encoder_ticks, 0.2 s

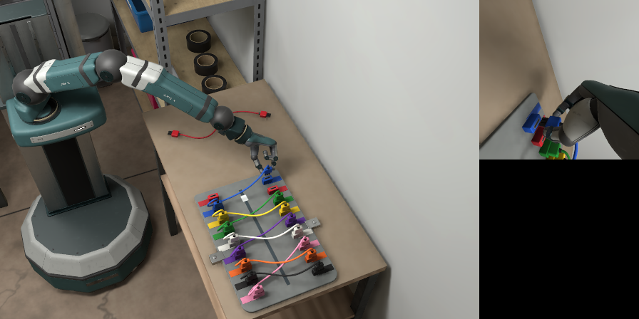R joints -54 58 61 11 -47, 538 634 75, 56 2 -83, 1 100 3, 13, tips 17 23 124, 17 58 126, 7 45 63. Torso joints 563. Base. Camera 1537 121 1434, -60 25 -76, 38 92 0
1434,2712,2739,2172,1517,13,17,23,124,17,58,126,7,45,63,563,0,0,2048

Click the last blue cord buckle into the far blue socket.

1434,2713,2741,2170,1517,0,19,40,120,19,41,119,7,45,63,563,0,0,2048
